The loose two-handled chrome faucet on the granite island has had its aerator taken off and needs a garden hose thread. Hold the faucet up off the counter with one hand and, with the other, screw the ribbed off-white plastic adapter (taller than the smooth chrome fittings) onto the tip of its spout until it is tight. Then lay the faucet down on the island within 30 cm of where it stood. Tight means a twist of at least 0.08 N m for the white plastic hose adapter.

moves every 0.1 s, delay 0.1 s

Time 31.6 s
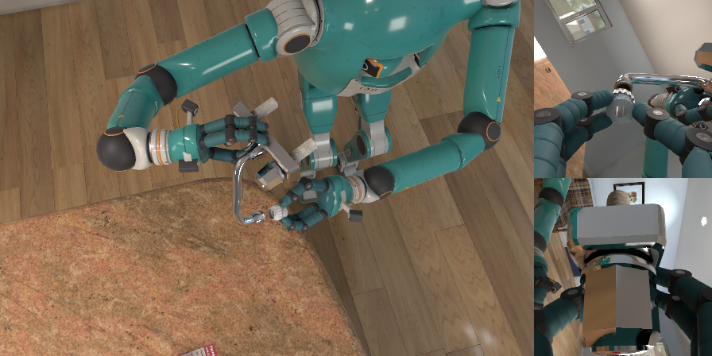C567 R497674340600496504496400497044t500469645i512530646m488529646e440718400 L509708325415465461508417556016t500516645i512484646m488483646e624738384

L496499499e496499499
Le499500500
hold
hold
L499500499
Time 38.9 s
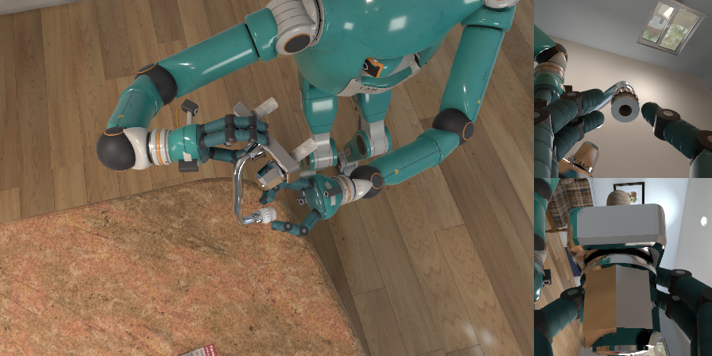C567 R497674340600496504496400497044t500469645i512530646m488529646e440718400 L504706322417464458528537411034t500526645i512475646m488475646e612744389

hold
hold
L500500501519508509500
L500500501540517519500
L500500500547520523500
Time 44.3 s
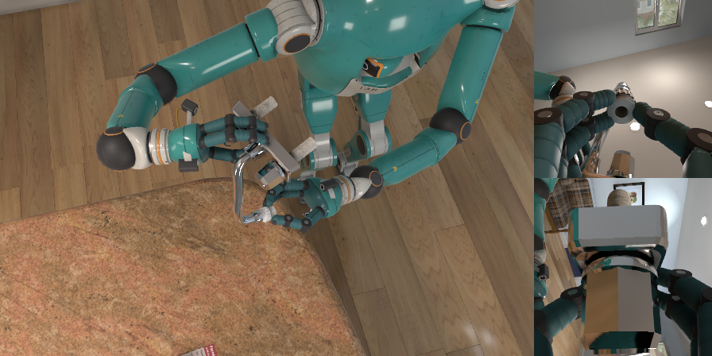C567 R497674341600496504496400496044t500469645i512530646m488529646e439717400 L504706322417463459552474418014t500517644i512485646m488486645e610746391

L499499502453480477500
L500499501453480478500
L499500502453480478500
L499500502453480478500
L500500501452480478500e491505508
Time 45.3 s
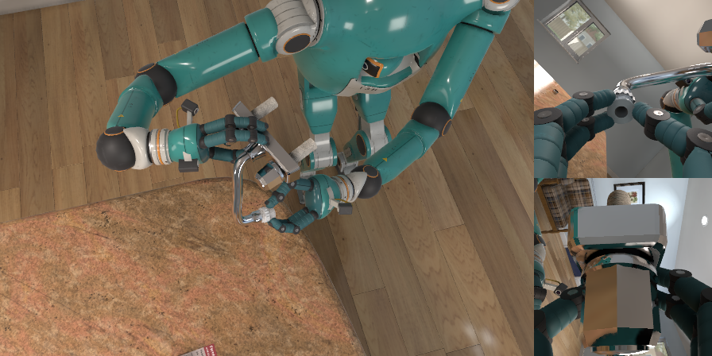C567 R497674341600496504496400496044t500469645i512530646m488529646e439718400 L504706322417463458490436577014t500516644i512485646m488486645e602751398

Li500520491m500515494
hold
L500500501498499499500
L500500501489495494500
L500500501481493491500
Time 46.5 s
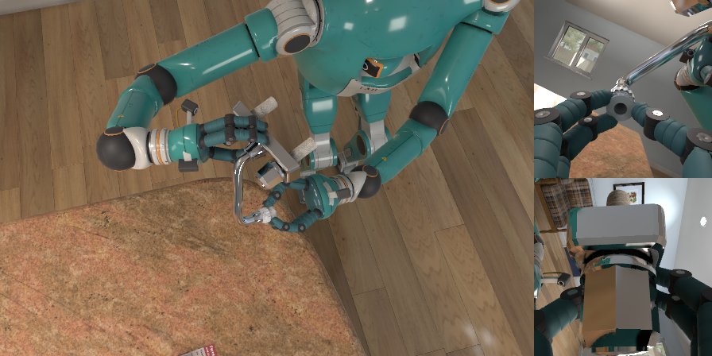C567 R497674341600496504496400497044t500469645i512530646m488529646e440718400 L504706323417463458473461588014t500516644i512482647m488488645e601751399

Lt500503500i500498500m500497500
Lt500503500i500497500m500496500
Lt500508500i500493499m500488500
Lt500511501i500488499m500482500
L501500501t500510501m500481500
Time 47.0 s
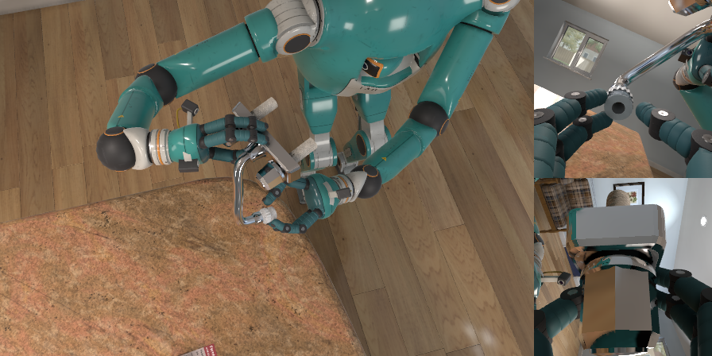C567 R497674340600496504496400497044t500469645i512530646m488529646e440718400 L504706323417463459473462588027t500522644i512476647m488481646e601752399

L506502502t500507501i500494500m500490500
L512505505i500499501m500498501
L520509509i500501500
R500499499 L527512513i500501500
R495499496498501502500 L534515517
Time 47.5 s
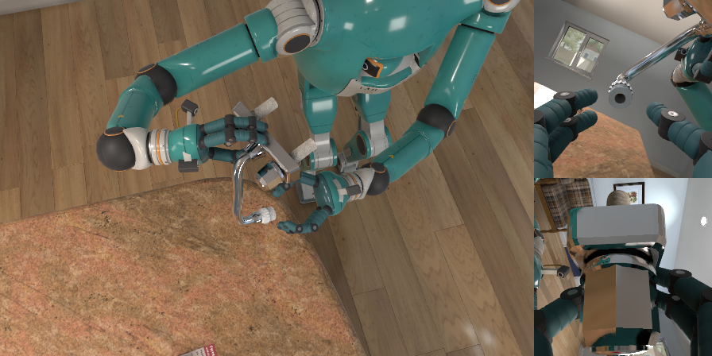C567 R497674340600496504496400497044t500469645i512530646m488529646e440718400 L511709326417463458473462588045t500531645i512469647m488468647e607755400

R488499492497502504500 L538516519m500501500
R478500485494504508500 L532514516
R471503479491506513500 L523510512
R466507474489508517500 L511504506
R465511471487510520500
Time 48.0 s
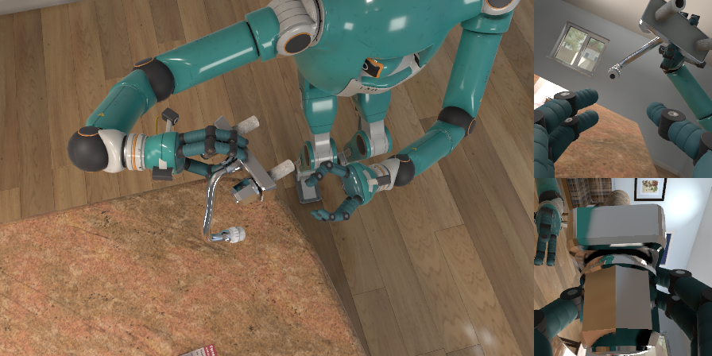C567 R486676332599511496512401507044t500469645i512530646m488529646e439709397 L527716334417463458473462588045t500531645i512469646m488469647e625766406

R467515471487510521500 L500499501
R469520472489510521500
R471526472490510522500
R474532473490509522500
R477539475492508520500
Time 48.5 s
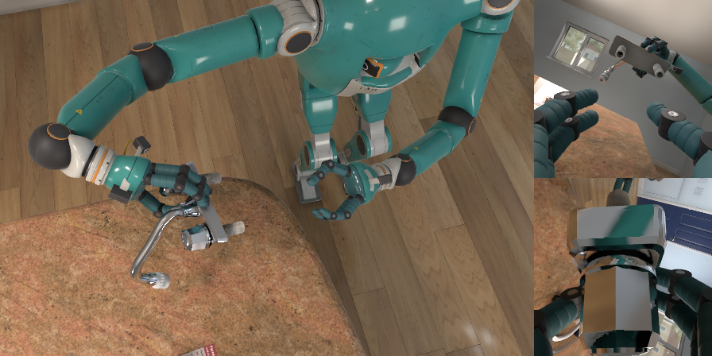C567 R468688316585545474551417521044t500469645i512530646m488529646e441694395 L527716334417463459473462588045t500531645i512469646m488469647e625766407

R480545477493508518500
R483549481495507515500e496521505
R487551486496505511500e496524504
R491549490498502506500
R494546493499501502500
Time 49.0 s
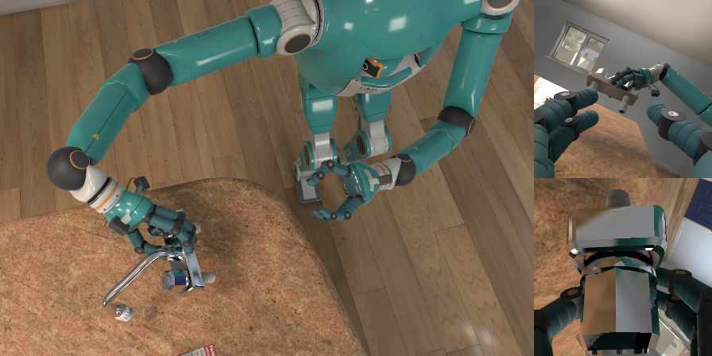C567 R459716305567563460574436521044t500469645i512530646m488529646e440701397 L527716334417463459473462588045t500531645i512469646m488469647e625766407

R496536496
R498526499
R500515500
R500511500
R500506500
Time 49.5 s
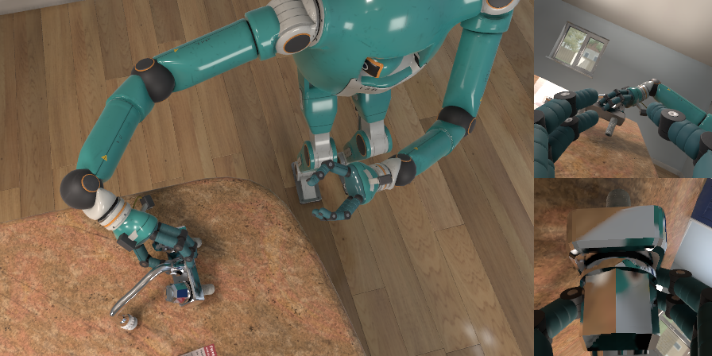C567 R457732304566563459574436521044t500469645i512530646m488529646e439710398 L527716334417463459473462588045t500531645i512469646m488469647e625766407

R500504500
hold
hold
hold
R500502501t500518495i500486497m500487497
Rt500499500i500499500m500499500
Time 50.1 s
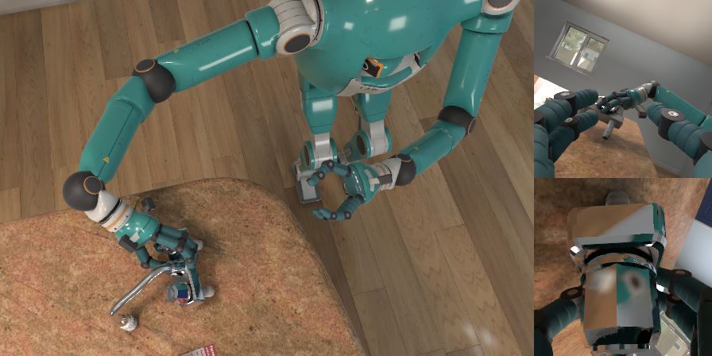C567 R457734304566563459574437522044t500469645i512530646m488529646e439711398 L527716334417463459473462588045t500531645i512469646m488469647e625766407

Rt500498500i500501500m500501500
R500502500t500497500i500502500m500502500
Rt500497500i500503500m500503500
R499501500t500493500i500507500m500509500
R496497502t500485500i500517499m500519499
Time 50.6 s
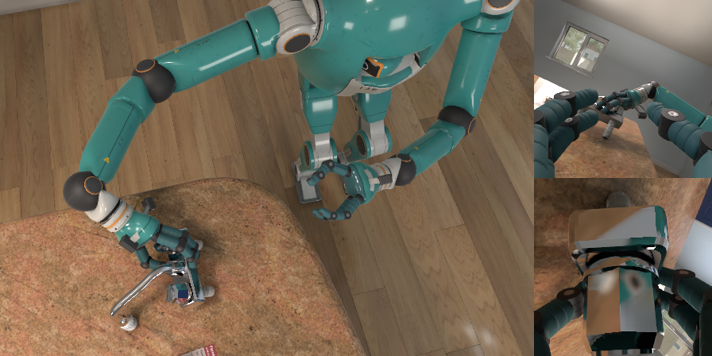C567 R457734304566563459574436521051t500465645i512534647m488533647e439711398 L527716334417463459473462588045t500531645i512469646m488469647e625766407

R494492504t500485501i500517500
R490487507t500489500i500511500m500511500
R485483510
R479476513
R475468516
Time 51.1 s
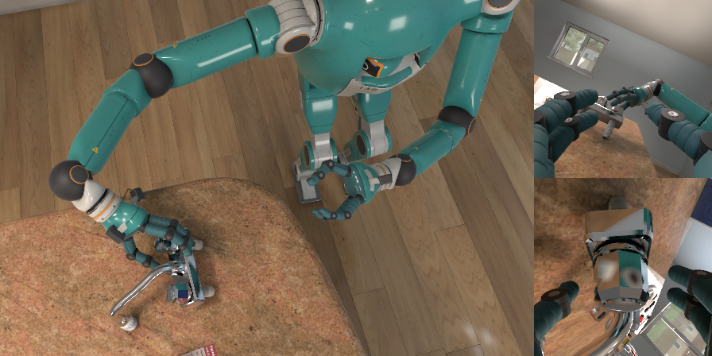C567 R451728308566563459574436521083t500449645i512550647m488550647e439708399 L527716334417463459473462588045t500531645i512469646m488469647e625766407

R476462516
R479461514
R484466510
R490475507
R495486504
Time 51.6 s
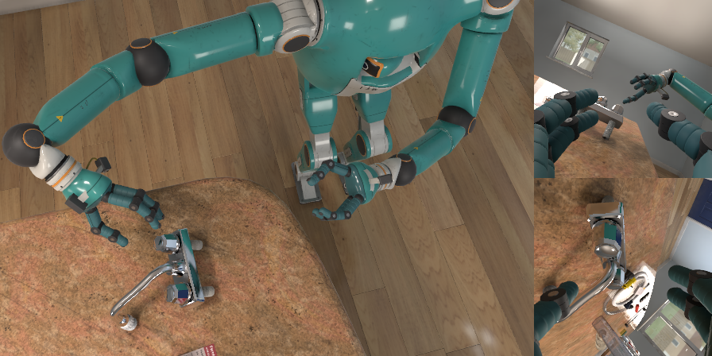C567 R440709315566563459574436521084t500449645i512550647m488550647e439696399 L527716334417463459473462588045t500531645i512469646m488469647e625766407

hold
hold
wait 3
R500501499
hold
hold
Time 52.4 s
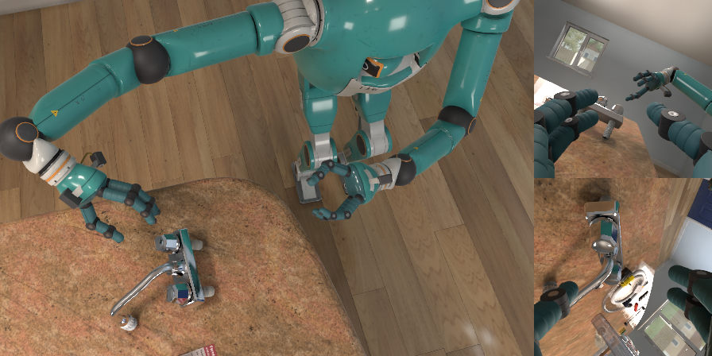C567 R439707315566563459574436521084t500449645i512550647m488550647e440693398 L527716334417463459473462588045t500531645i512469646m488469647e625766407

hold
hold
hold
hold
hold
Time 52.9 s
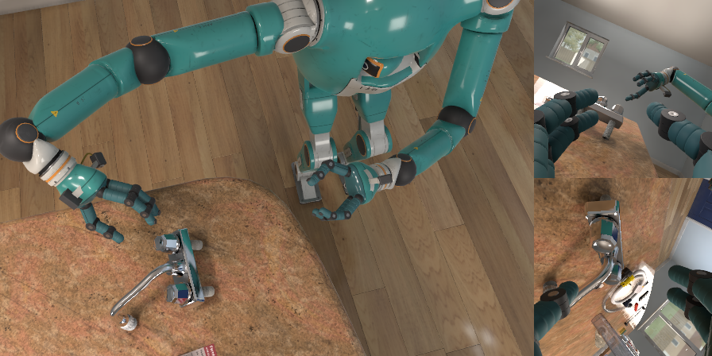C567 R439707315566563459574436521084t500449645i512550647m488550647e440693398 L527716334417463459473462588045t500531645i512469646m488469647e625766407

hold
hold
hold
hold
hold
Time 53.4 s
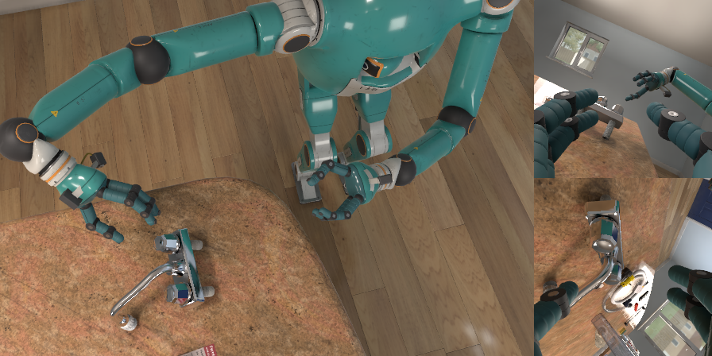C567 R439707315566563459574436521084t500449645i512550647m488550647e440693398 L527716334417463459473462588045t500531645i512469646m488469647e625766407

done
